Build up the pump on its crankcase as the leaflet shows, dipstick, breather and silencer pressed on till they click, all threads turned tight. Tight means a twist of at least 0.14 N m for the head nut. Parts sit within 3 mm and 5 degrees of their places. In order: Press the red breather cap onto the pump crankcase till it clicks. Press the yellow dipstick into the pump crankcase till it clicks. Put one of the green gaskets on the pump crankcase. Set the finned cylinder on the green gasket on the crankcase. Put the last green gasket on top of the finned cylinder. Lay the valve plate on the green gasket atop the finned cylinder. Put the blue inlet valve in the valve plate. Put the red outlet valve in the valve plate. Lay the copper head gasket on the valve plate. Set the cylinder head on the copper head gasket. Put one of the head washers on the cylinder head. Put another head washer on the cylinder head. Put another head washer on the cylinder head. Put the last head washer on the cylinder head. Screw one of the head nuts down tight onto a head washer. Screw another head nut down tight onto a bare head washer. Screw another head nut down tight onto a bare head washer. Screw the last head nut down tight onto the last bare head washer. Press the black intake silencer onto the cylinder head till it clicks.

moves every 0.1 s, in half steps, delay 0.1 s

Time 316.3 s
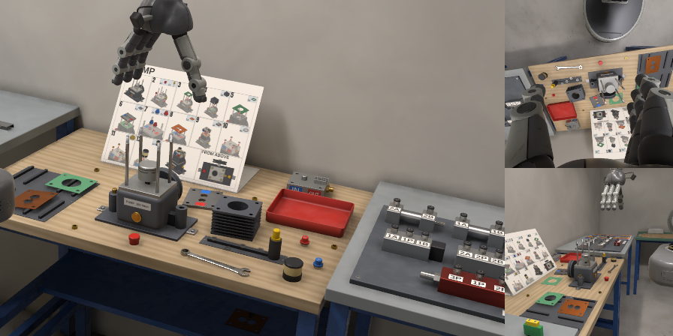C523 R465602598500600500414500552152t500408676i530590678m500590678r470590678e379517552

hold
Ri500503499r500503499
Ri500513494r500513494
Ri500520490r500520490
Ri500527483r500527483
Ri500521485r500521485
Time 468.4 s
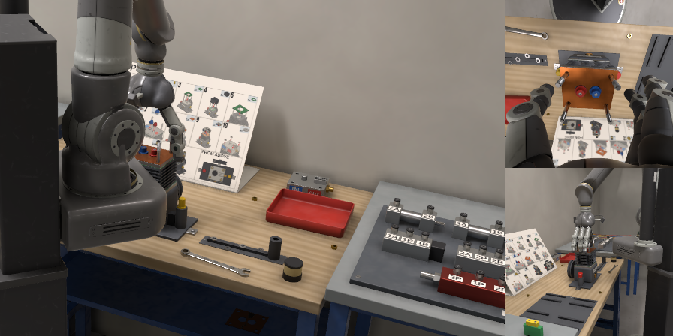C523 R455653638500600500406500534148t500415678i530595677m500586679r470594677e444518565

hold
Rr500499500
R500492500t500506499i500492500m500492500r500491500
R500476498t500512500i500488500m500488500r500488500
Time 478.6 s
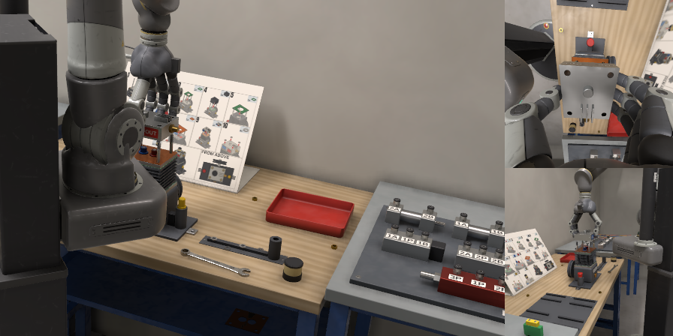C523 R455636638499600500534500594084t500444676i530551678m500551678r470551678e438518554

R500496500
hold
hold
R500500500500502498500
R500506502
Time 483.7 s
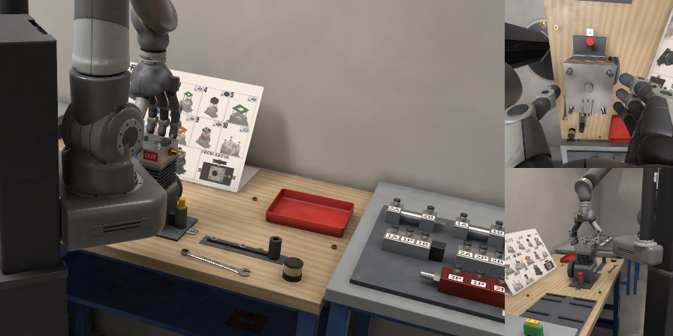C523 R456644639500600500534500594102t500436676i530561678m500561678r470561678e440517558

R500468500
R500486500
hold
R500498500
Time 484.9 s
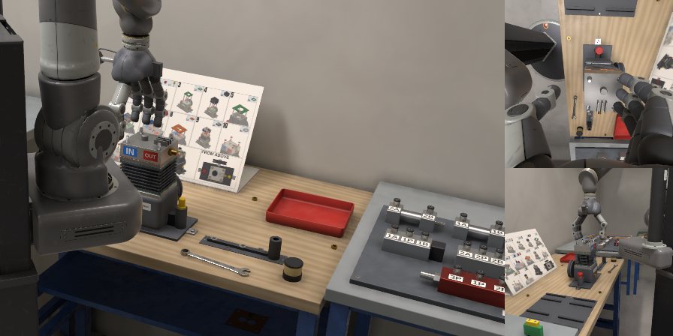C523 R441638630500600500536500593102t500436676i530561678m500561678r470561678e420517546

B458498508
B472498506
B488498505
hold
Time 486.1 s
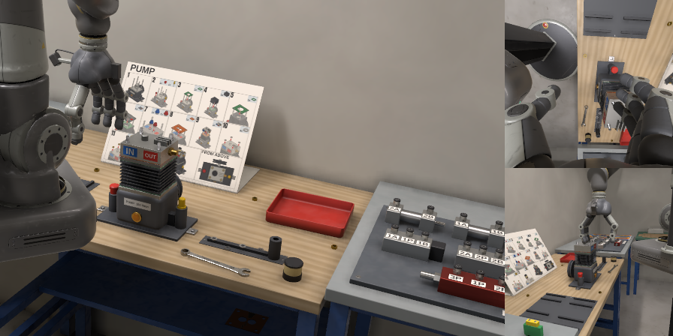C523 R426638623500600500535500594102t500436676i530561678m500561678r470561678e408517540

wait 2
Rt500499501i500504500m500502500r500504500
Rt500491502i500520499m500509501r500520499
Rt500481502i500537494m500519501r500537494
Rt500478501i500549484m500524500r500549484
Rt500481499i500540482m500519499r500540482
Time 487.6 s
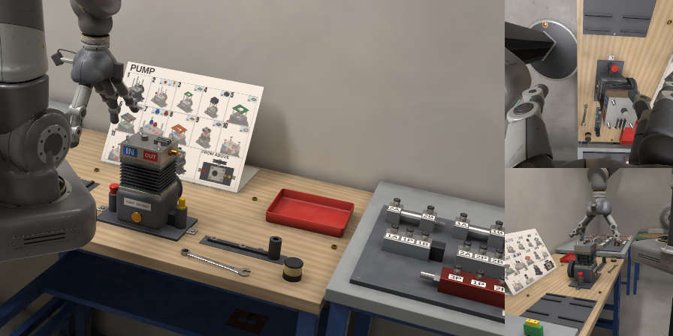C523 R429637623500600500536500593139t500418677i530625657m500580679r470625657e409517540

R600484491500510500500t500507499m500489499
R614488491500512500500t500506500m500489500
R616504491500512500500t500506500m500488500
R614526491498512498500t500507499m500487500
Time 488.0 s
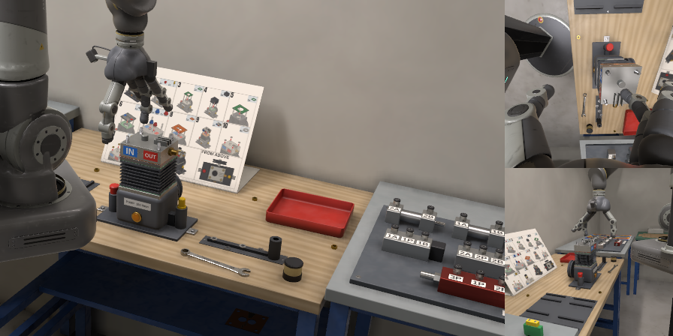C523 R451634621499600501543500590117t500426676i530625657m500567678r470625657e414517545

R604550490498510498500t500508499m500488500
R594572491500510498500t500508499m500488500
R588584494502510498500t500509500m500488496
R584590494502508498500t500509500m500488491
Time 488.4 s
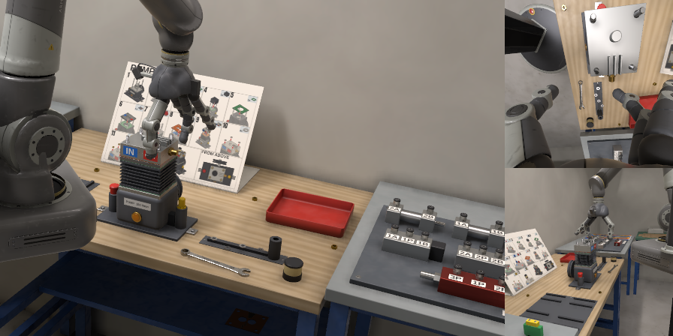C523 R474647620499600500550501586093t500435676i530625657m500551678r470625657e429520558

R580594495500508498500t500510500m500487484
R578594495500508498500t500510500m500488486
R568594496502508498500t500510500m500489492
R552592495t500512494m500489498
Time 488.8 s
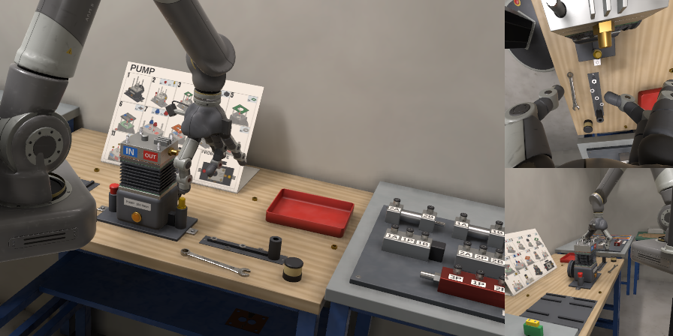C523 R491667619499600499555501583065t500445676i530625657m500533661r470625657e447528570

R532588497502502496500t500512489m500488500
R514580501t500512485m500495500
R502564502t500512487m500495499
R498542502t500510492
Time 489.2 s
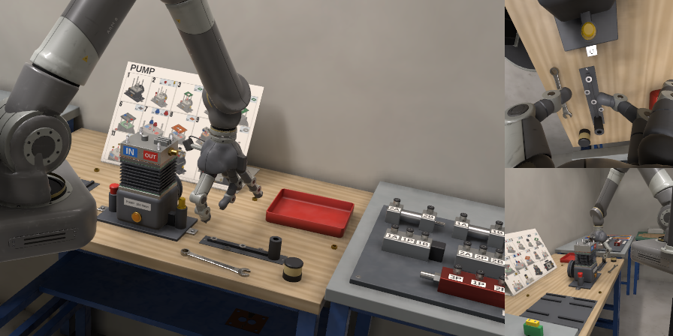C523 R498685618500600499557501582038t500462663i530625657m500523660r470625657e458536578

R496524500t500507497
Rt500505500m500499500
Rt500505501
Rt500506500
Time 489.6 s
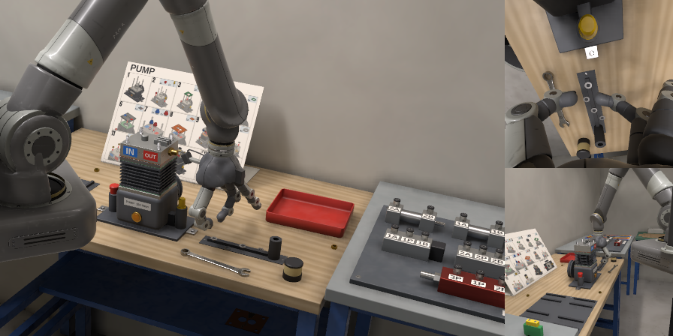C523 R497690618500600500557500582026t500471658i530625657m500520660r470625657e459538580

Rt500506500
Rt500501500m500499500
Rt500504498i500498502m500491496r500497503
Rt500501499i500499500m500497499r500499501
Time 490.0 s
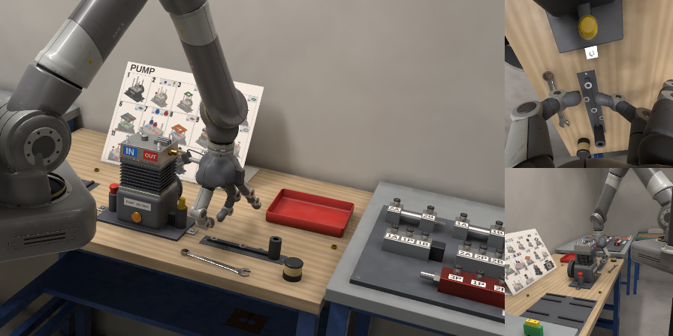C523 R497690618500600500557500582021t500475658i530624657m500519660r470625657e459538580

Rt500507497i500497502m500491496r500497503
Rt500501501i500503497m500505502r500501499
Ri500505496
Ri500508493
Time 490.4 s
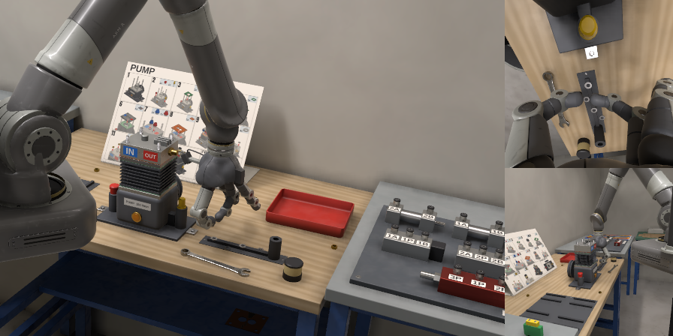C523 R497690618500600500557500582013t500479657i530620661m500515658r470623658e459538580

Ri500504496
R500506500i500501499
R500518500500502502500
R500532500
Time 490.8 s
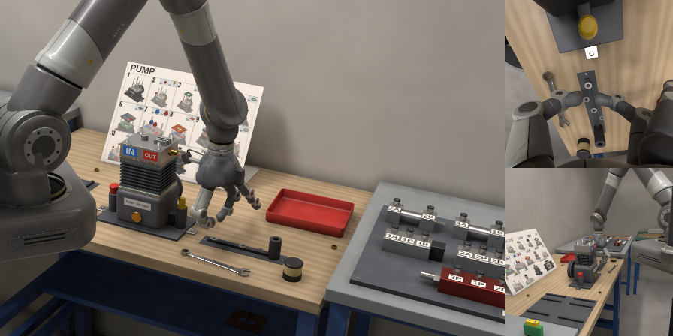C523 R497691618500600500557500582018t500478658i530625657m500520660r470624657e460539581

R502542500
R500540500
R500526500
R500512500
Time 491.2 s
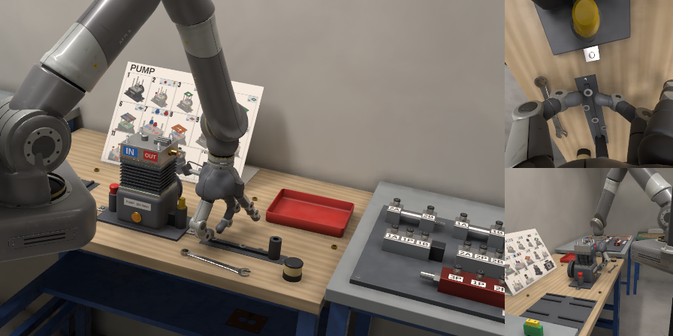C523 R497699618499600500558501582019t500478658i530625657m500520660r470624657e464543584

hold
hold
hold
Rt500505500m500496500
hold
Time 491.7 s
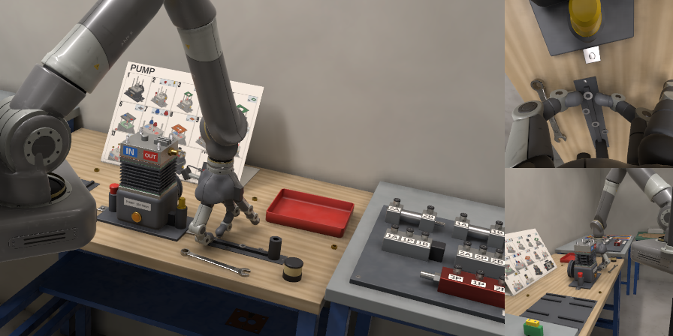C523 R497700618500600500558500582018t500478658i530625657m500520660r470624657e465544584

Rt500505500m500495500
Rt500504500m500495500
Rt500503500m500496500
Rt500498500m500495500
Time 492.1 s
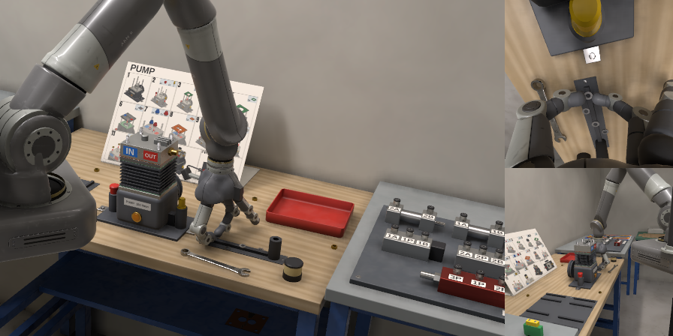C523 R497700618499600500558500582008t500483658i530625657m500514660r470624657e465544584

Rt500500499m500499499
Rt500502498i500497503m500497498r500497502
Ri500494506r500494505
Rt500502499r500493506
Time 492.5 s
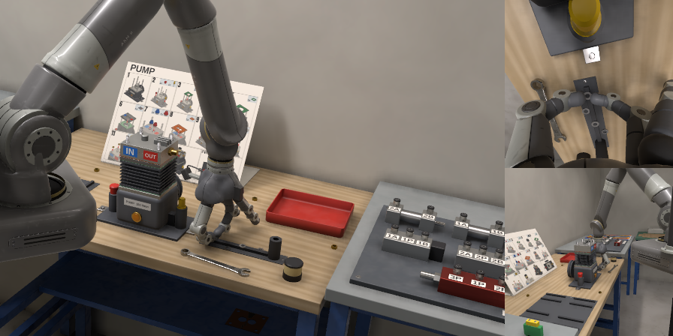C523 R497700618500600500558500582007t500482658i530624658m500513660r470622659e465544584

Ri500495504r500492506
Ri500495504r500493505
Ri500495504
Ri500496503r500497502
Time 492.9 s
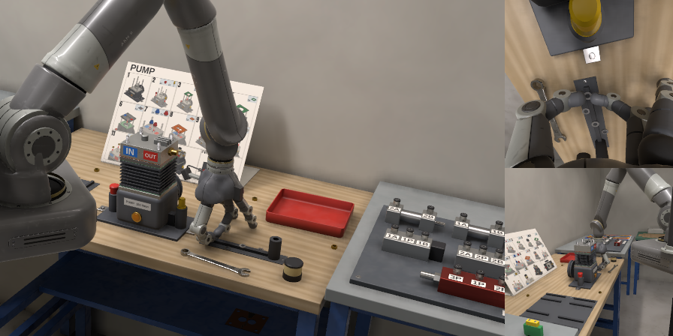C523 R497700618500600500558500582007t500482658i530616664m500513660r470613666e465544584

hold
R500498500
R500494500
R500480500i500499501r500499501
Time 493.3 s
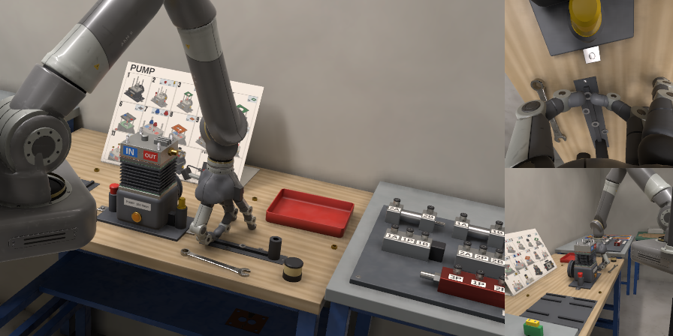C523 R497700618499600500558500582006t500483658i530613666m500512659r470611667e464543584

R500462500t500502499
R500438500
R498414500i500502498
R490400501
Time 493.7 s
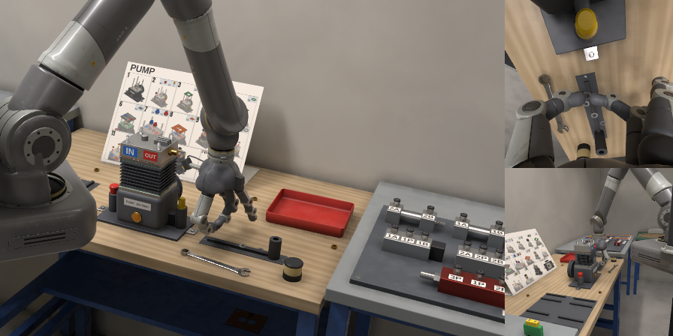C523 R497689618500600500558500582005t500483658i530613667m500512659r470611668e458536578

R478396506498496500500i500501499
R463398513498494500500i500497502r500499500
R448402519498492502500t500503499i500495503m500497499r500498501
R436406520500492502500i500495503r500496502
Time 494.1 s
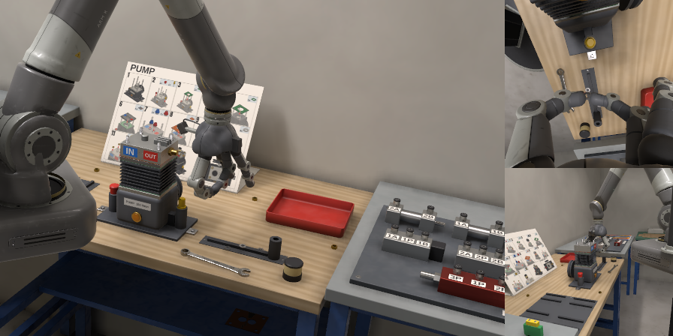C523 R491666620500600500555500583005t500483658i530612667m500512659r470610668e442525568

R432408522500490502500i500494504m500496499r500495503
R426414523498490502500i500493504m500496498r500494504
R422418525498490500500t500503499i500493504r500495503
R414430528498488502500r500496502
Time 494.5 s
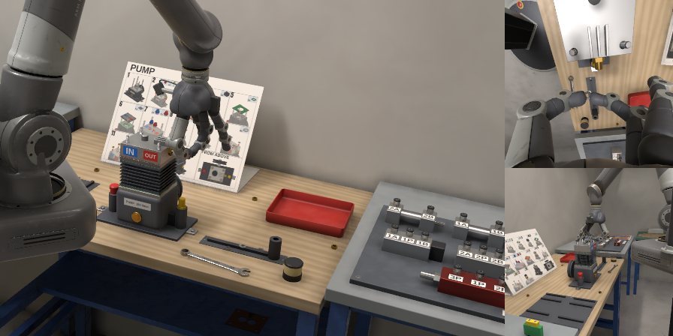C523 R476647625500600500549500587005t500484658i530604671m500512660r470604672e427520557

R406448531498486502500
R405470533500486502500
R402492531500486502500i500498501r500499501
R414510526498488502500
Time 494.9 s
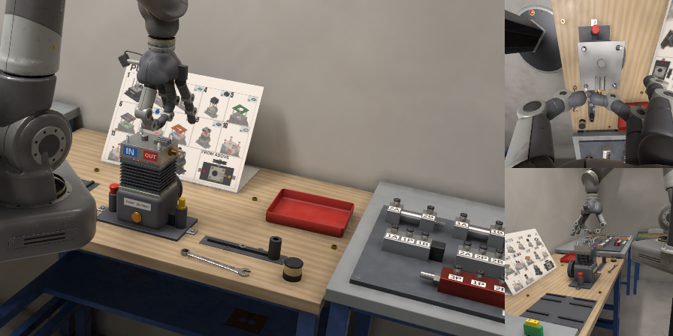C523 R456637631500600500540500592005t500484658i530602673m500512660r470601673e419518553

R436524520500492502500i500499500r500501500
R463528513500494502500r500500499
R484524505i500502499r500501499
R496518500m500497498
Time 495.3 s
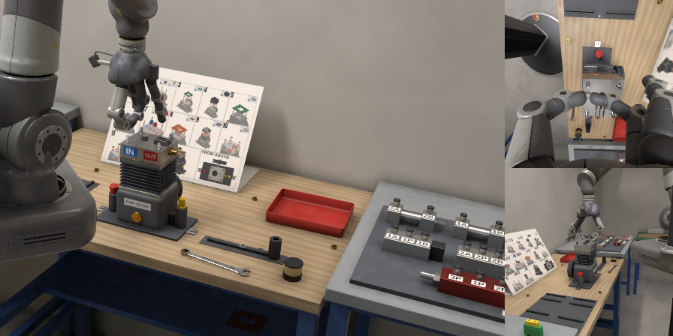C523 R444642634500600499534501594005t500484658i530600673m500512660r470601673e420519556

Rt500501499i500505498m500498499r500504498
Ri500505497r500506497
Ri500505497r500506497
Ri500504497r500505497
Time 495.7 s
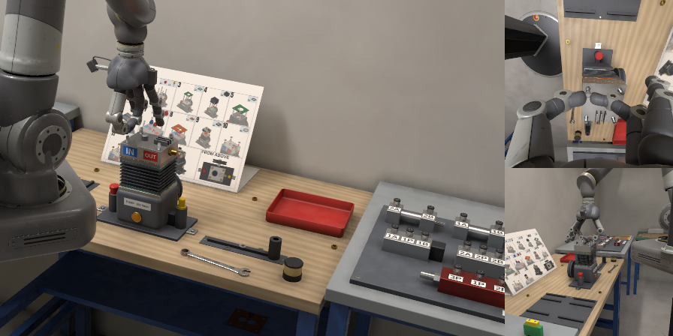C523 R443643634499600500534501594005t500484658i530606671m500512660r470606671e420519556

hold
R500500500
hold
hold
R500504500i500501499r500501499
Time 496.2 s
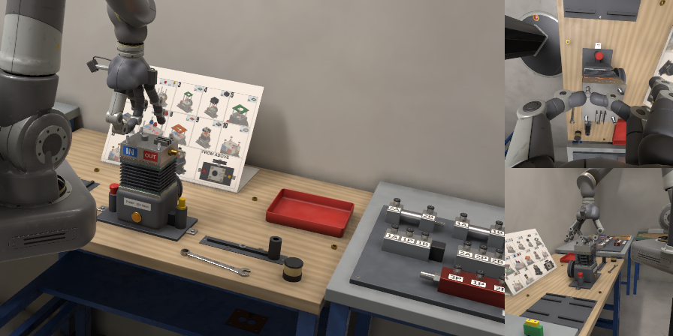C523 R443643635499600500534501594005t500484658i530609668m500512660r470609669e420519556

R498510500500500498500
R498516500
R500518500
R500516500
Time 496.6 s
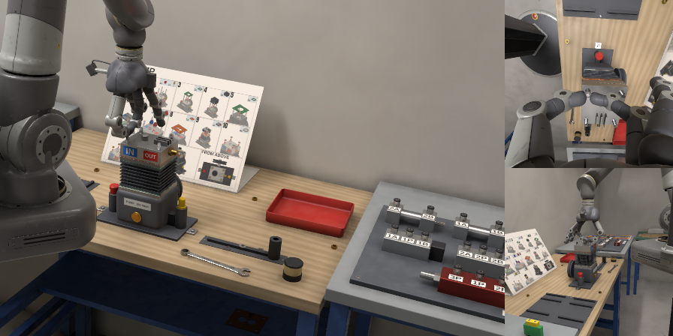C523 R443646635500600499534500594005t500484658i530610668m500512660r470610668e421519558

R500514500502500500500
hold
hold
hold
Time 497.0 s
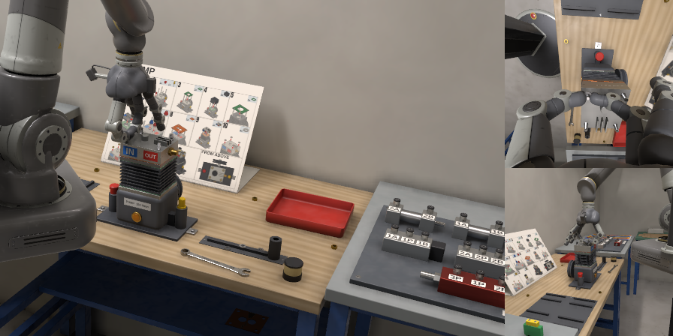C523 R443648635500600500534500594005t500484658i530610668m500512660r470610668e422519558

hold
Rt500501500m500499500
Rt500499500m500501500
Rt500497500m500502500
Rt500496500m500504500
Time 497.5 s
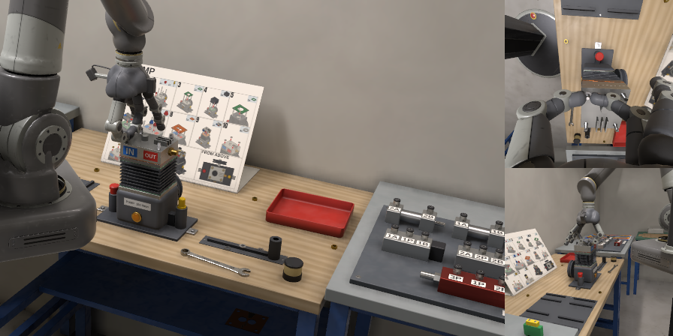C523 R443648635500600500534500594007t500483658i530610668m500513660r470610668e422519558

Rt500495500m500505500
Ri500507495m500506500r500507495
Ri500509494r500510493
Ri500508494r500510493
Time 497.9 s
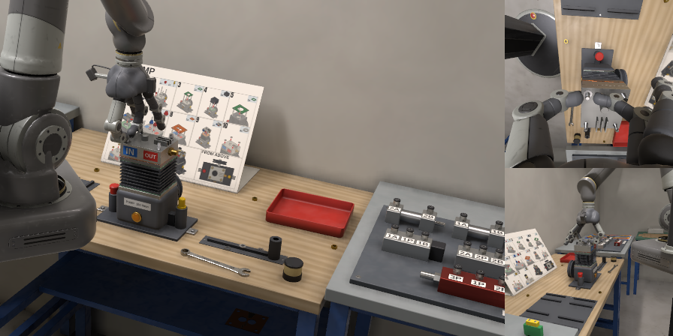C523 R443648635500600500534500594017t500478658i530615664m500519660r470616664e422519558

Ri500506496r500508494
R500500500i500505496r500505496
Ri500504497
Ri500504497r500501499
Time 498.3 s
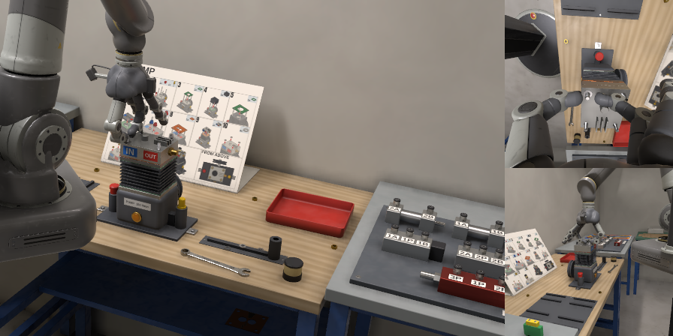C523 R443648635500600500534500594019t500478658i530623658m500520660r470624657e422519558

hold
hold
R502488500
R506474497
R521462492500498500500
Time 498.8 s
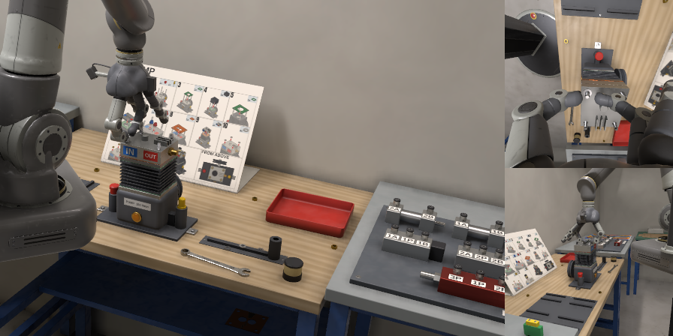C523 R444645634500600500535500594019t500478658i530625657m500520660r470624657e421519557

R543460486500494500500
R570470477500492500500
R590488470498490500500
R601508467498490500500
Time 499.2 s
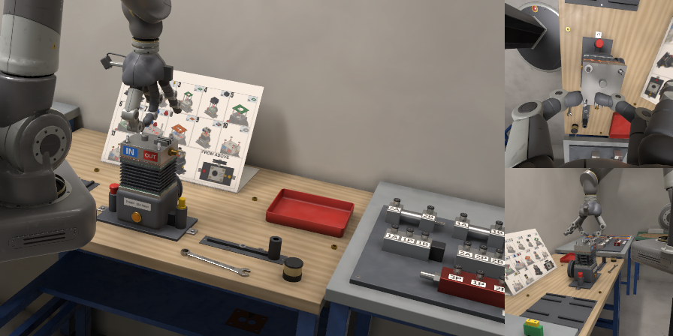C523 R458639630500600501529499596019t500478658i530625657m500520660r470625657e421518554

R603528466500490500500
R597550467500490500500
R590566470500490498500
R582578474500492498500
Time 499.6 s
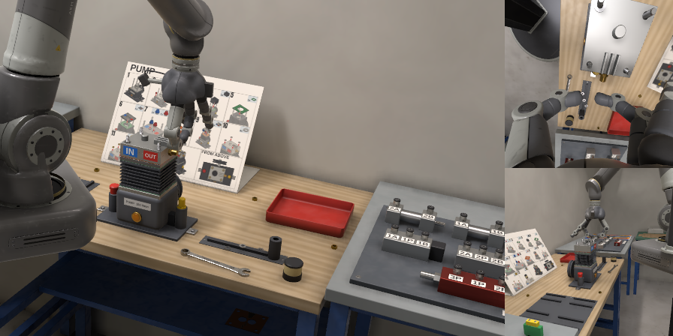C523 R479649623499600500521500598019t500478658i530625657m500520660r470625657e432521560

R578584475500492498500
R576588475500492498500
R574588475502492498500
R574588475502492498500
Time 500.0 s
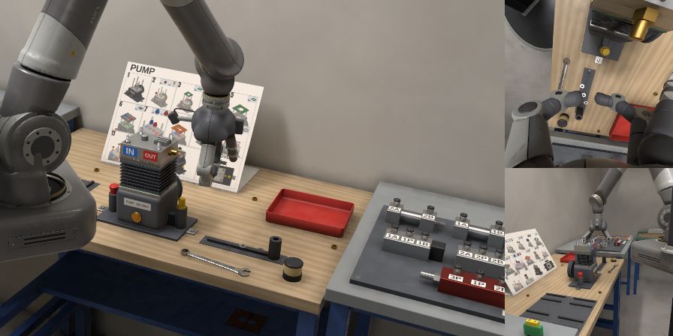C523 R496668618499600500515500599019t500478658i530625657m500520660r470625657e449528569

R574586475500494498500
R568578478500494498500
R557568483502494498500
R537550489502496498500
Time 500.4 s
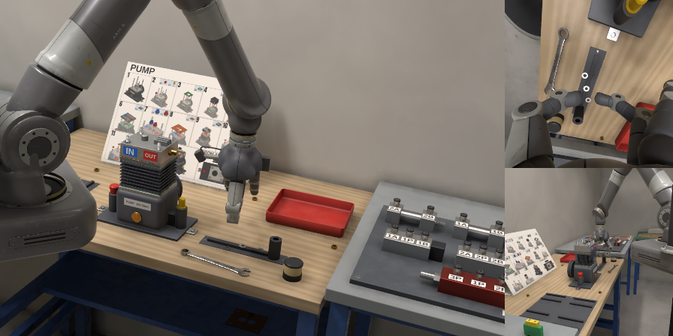C523 R511685613499600500510500599019t500478658i530625657m500520660r470625657e465538574

R522530494
R510514499500498498500
hold
hold
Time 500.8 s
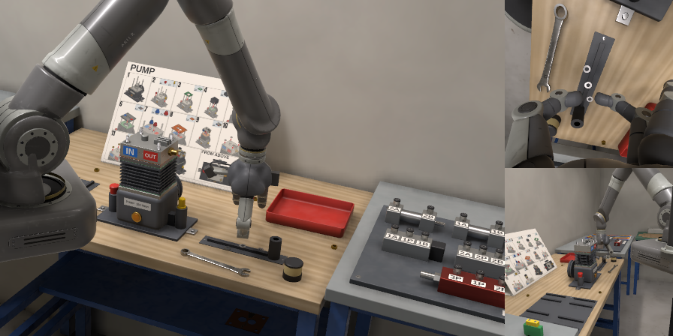C523 R514690612500600500509500600019t500478658i530625657m500520660r470625657e469541575

R498498500
hold
hold
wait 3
R500512500
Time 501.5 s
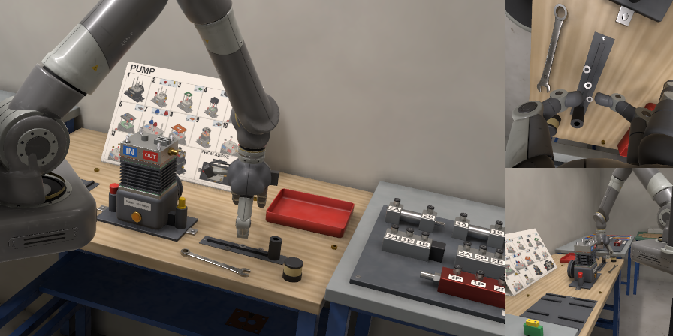C523 R514690612500600500509500600019t500477658i530625657m500520660r470625657e468541575

R500526500
R500538500
R500542500
R498534500
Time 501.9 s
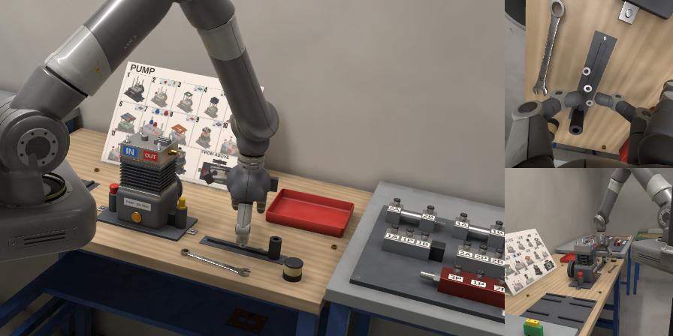C523 R514696612500600500509500600019t500478658i530625657m500520660r470625657e472546577

R500520500
hold
R500500500502500500500
hold
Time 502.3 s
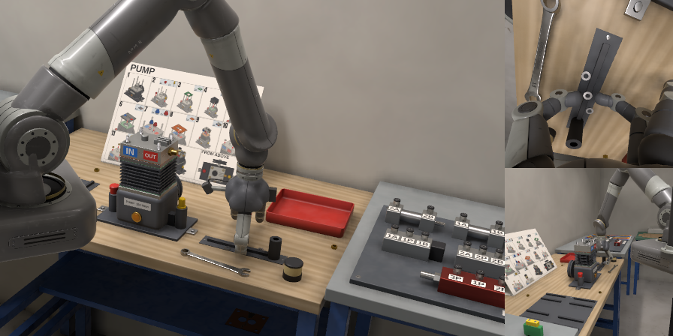C523 R514700612500600500509500600019t500478658i530625657m500520660r470625657e473547578

hold
Rt500504500m500496500
Rt500505500m500495500
Rt500505500m500495500
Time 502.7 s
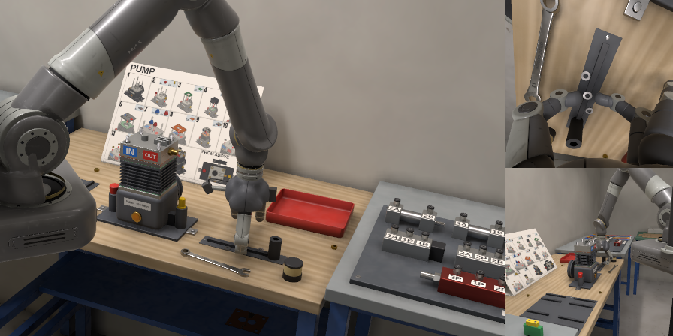C523 R514700612500600500509500600015t500479658i530625657m500518660r470625657e473547578

Rt500504500m500495500
Rt500503500m500495500
Rt500504500m500495500
Rt500500499i500499501m500498498r500499501
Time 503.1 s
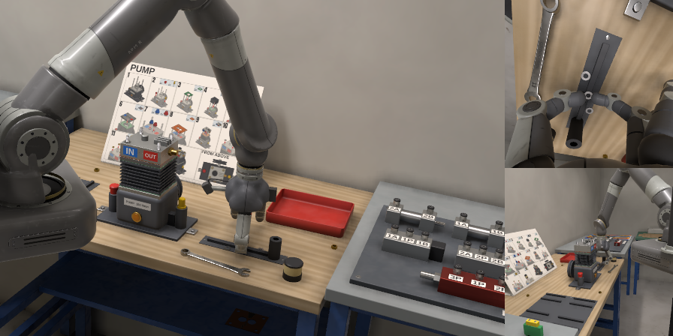C523 R514699612500600501509500600007t500483658i530625657m500514661r470625657e473547578

Rt500501498i500495504m500496497r500495505
Ri500493506r500493506
Ri500493506r500492507
Ri500492506r500493505
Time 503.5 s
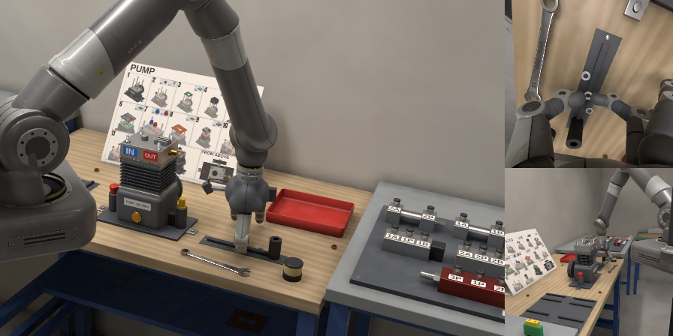C523 R514700612500600500509500600006t500483658i530620661m500512660r470618663e473547578

Ri500492506r500496503
Rt500502499i500492506r500497502
Ri500492505r500495503
R500496500i500495503
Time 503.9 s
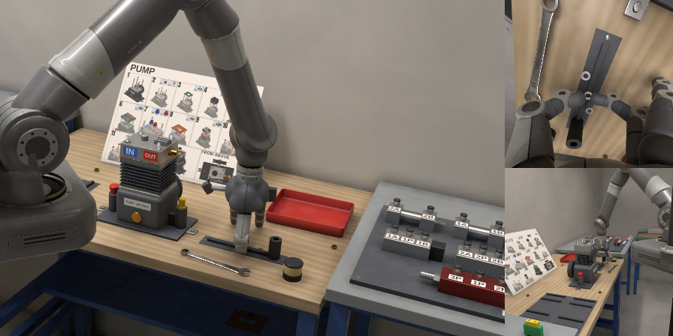C523 R514700612500600500509500600006t500483658i530611668m500512660r470612667e473547578

R500488500r500495503
R498468500i500497502r500495503
R496444502
R483422510500502500500
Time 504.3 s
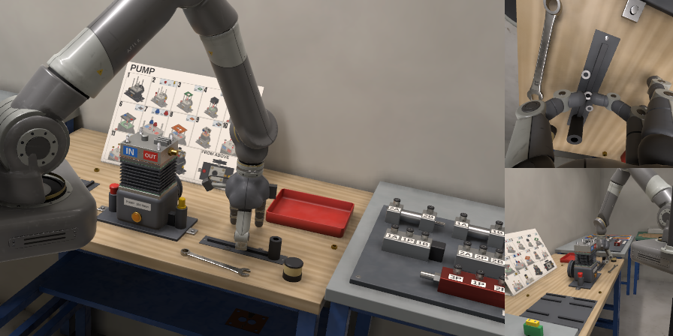C523 R514695612500600501509499600006t500483658i530605672m500512660r470605671e470543575

R468408519500504500500r500497501
R449404531498506500500
R433408540498508500500r500497501
R426410545500510500500
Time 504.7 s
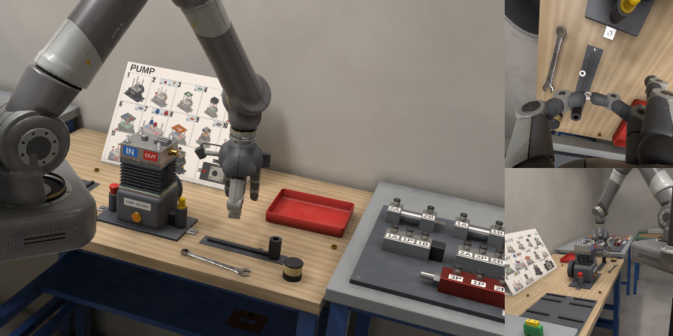C523 R505675617501600501512499599006t500483658i530604673m500512660r470602673e454531571

R424412545500510502500
R424410545498508502500
R424412545498508502500
R422416547500508502500
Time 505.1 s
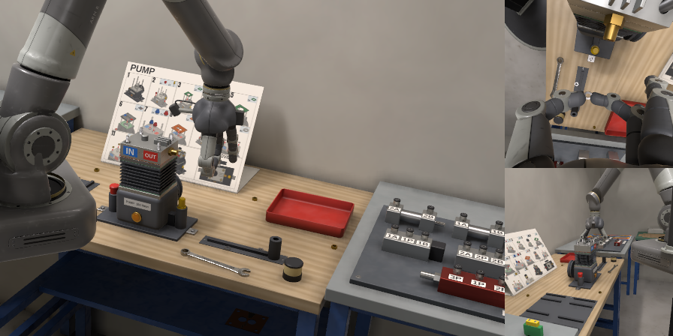C523 R489655627501600500519499598006t500483658i530604673m500512660r470600673e438523565

R418422550500510502500
R413436554500510502500
R407452557498510502500
R403474557498512502500
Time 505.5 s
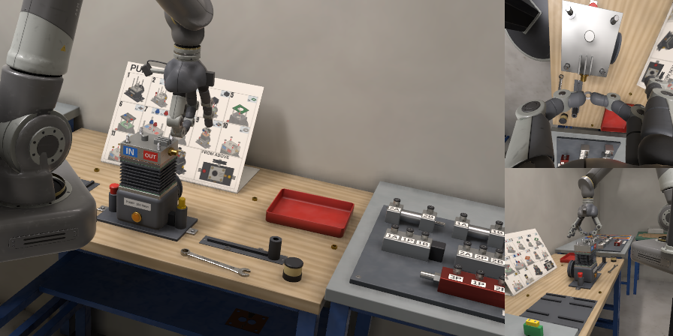C523 R470639638501600501526499597006t500483658i530604673m500512660r470600673e428521562

R407492557500512502500
R424514545500508500500
R447526533500506500500
R472528519
